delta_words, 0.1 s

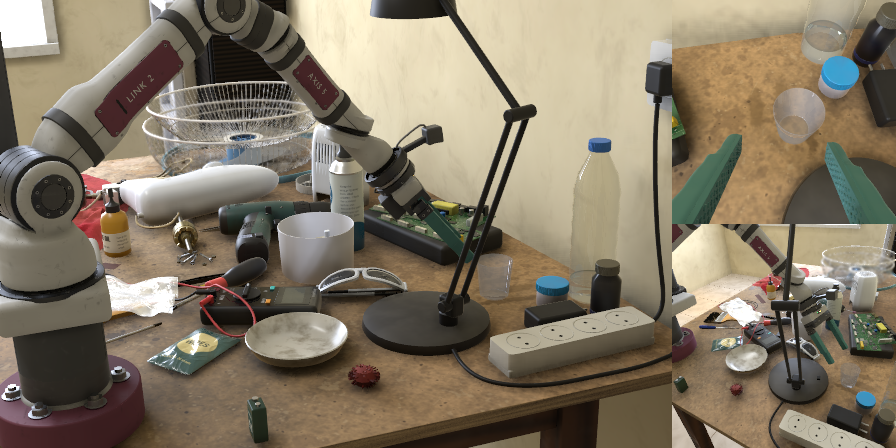R 161 502 1270, 64 77 8, 12 0 -99, 70. Camera 584, -1 34 94, 100 4 0

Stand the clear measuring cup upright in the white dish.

R right 4 down 3 near 5 ccw 1
